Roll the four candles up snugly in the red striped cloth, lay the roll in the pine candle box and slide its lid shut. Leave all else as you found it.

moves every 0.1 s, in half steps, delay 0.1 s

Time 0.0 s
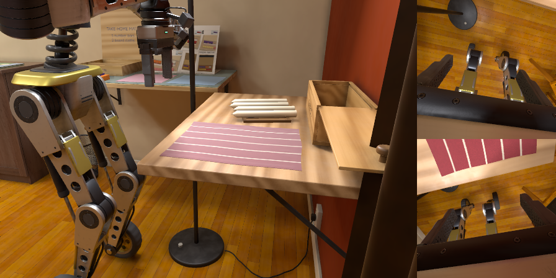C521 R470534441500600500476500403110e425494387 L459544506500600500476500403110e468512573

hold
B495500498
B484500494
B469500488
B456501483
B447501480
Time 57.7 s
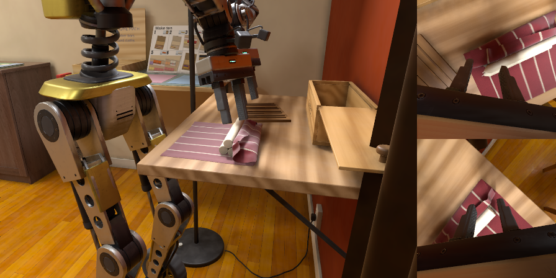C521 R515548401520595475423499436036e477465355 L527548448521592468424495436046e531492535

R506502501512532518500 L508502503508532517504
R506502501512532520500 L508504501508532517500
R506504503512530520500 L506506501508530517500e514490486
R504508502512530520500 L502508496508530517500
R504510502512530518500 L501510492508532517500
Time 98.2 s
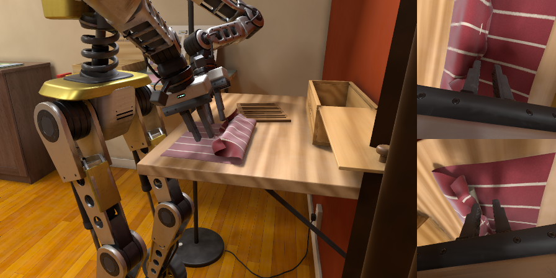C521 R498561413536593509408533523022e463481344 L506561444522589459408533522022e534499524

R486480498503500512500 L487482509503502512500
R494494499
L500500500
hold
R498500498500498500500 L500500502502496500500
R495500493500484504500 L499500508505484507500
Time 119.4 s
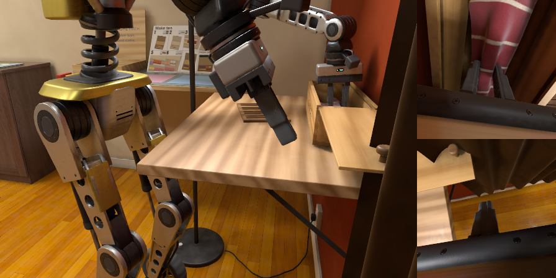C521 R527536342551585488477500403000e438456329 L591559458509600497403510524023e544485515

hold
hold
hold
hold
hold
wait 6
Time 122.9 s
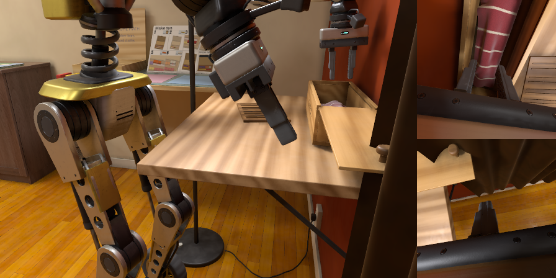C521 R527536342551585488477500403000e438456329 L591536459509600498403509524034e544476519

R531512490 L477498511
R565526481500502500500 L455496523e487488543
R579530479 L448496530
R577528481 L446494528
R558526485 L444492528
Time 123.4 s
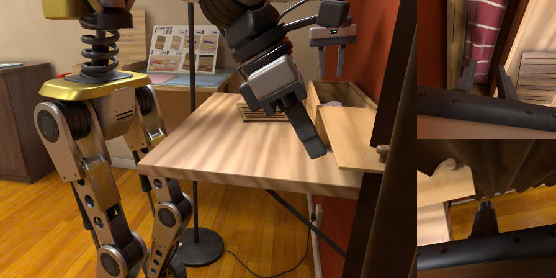C521 R539540338551585487476500403000e448459333 L583535463509600498403509524034e542475526

R537526490 L444494528
R522518499 L444494528
R511512509 L446494528
R508506521 L446492528
R508502531 L449494526
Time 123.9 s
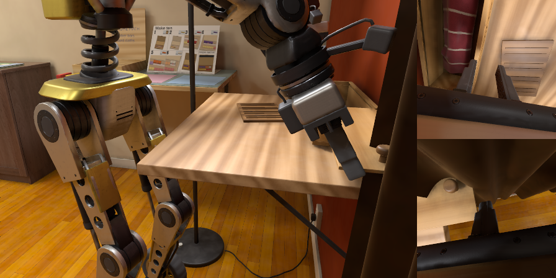C521 R548546337551585488476500403000e457464337 L568533470509600498403509524034e536473538

R514498552 L468496516
R521498575
R526498588
R525500592
R525500592
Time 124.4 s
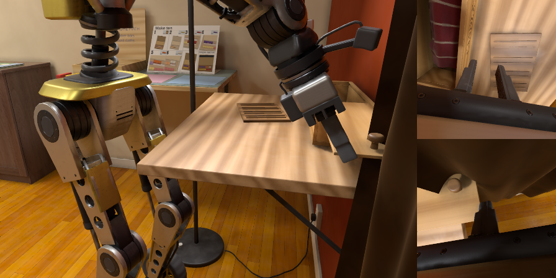C521 R553546353551585487476500403000e464464342 L561532474509600498403509524034e532472543

R527500594
R527500594
R527500594
R527498592e546504556
R527500594e543504559
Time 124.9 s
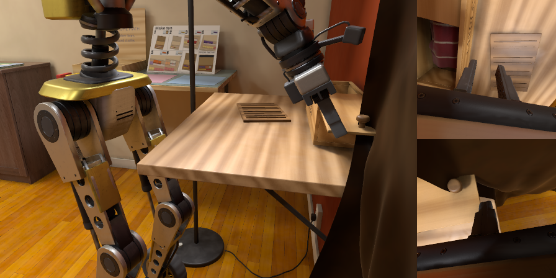C521 R559546378551585487476500403000e475466353 L561532474509600498403509524034e532472543

R527500596
R525502596
R525502596
R523504591
R520506573
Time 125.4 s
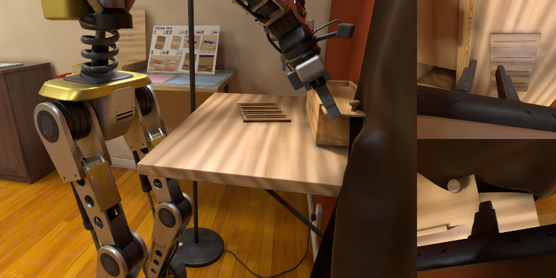C521 R566545402551585487476499403000e486468370 L561532473509600498403509524034e532472543

R515502546
R508502533
R505504527
R504506515
hold
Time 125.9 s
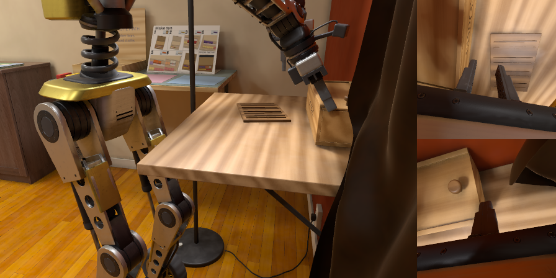C521 R570545415551585487476499403000e489470381 L561532474509600498403509524034e532472543

hold
hold
hold
hold
hold
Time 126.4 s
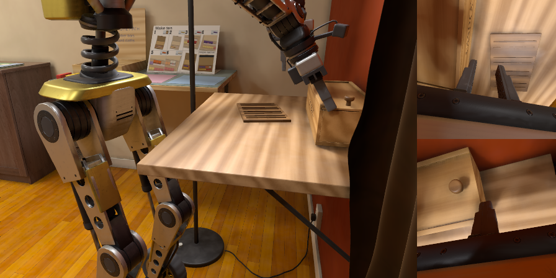C521 R570545415551585487476499403000e490470381 L561532473509600498403509524034e532472543

hold
hold
hold
hold
hold
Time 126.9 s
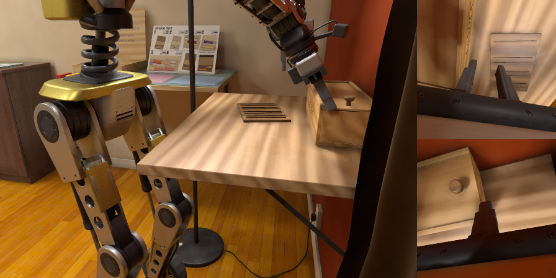C521 R570545415551585487476499403000e490470381 L561532474509600498403509524034e532472543

hold
hold
hold
hold
hold
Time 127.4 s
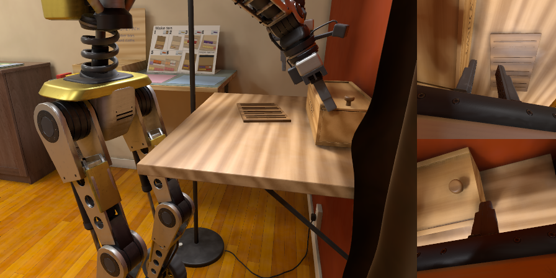C521 R570545415551585487476499403000e490470381 L561532474509600498403509524034e532472543

hold
hold
hold
hold
hold
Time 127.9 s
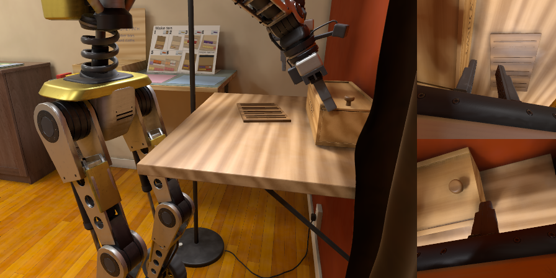C521 R570545415551585487476499403000e490470381 L561532473509600498403509524034e532472543

hold
hold
hold
hold
hold
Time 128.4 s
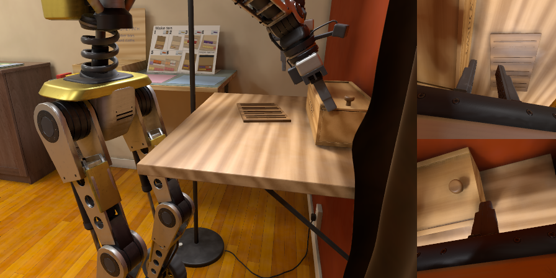C521 R570545415551585487476499403000e490470381 L561532473509600498403509524034e532472543

hold
hold
hold
hold
hold
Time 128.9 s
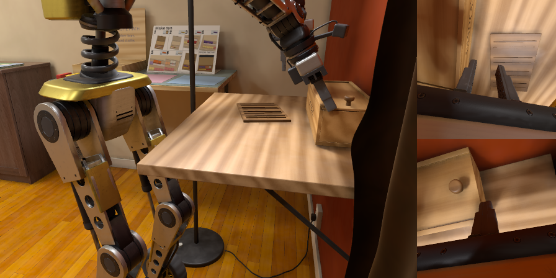C521 R570545415551585487476499403000e490470381 L561532473509600498403509524034e532472543

hold
hold
hold
hold
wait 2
R500502496
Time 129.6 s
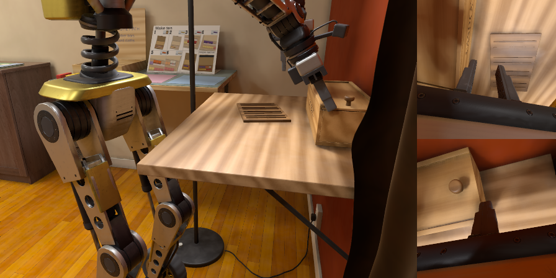C521 R570545415551585487476499403000e490470381 L561532473509600498403509524034e532472543

R497502490
R488492482
R477478475500500498510
R461464473
R443462475500500500527
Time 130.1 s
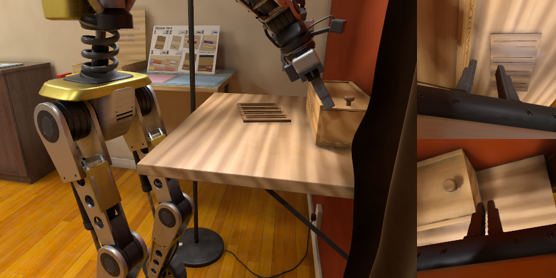C521 R566542411552585488476500403010e488468376 L561532474509600498403509524034e532472543

R426468481
R415478486500500502527
R407484489
R410486491
R444492493
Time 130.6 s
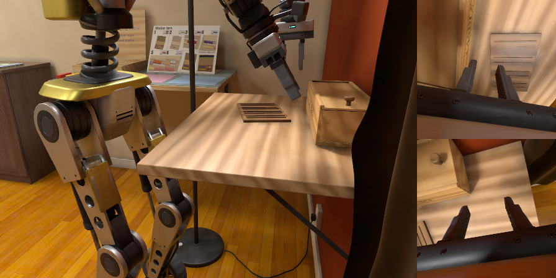C521 R547535407552585488477500403060e481457361 L561532474509600498403509524034e532472543

R480500498
hold
hold
hold
hold
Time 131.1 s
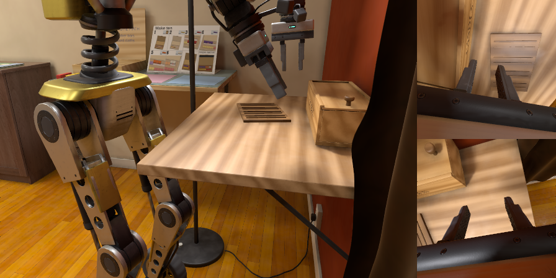C521 R539534407551585488476500403060e478456358 L561532474509600498403509524034e532472543

hold
hold
hold
hold
hold
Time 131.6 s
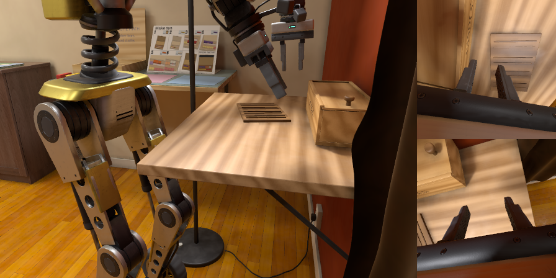C521 R539534407551585488476500403060e478456358 L561532474509600498403509524034e532472543

done
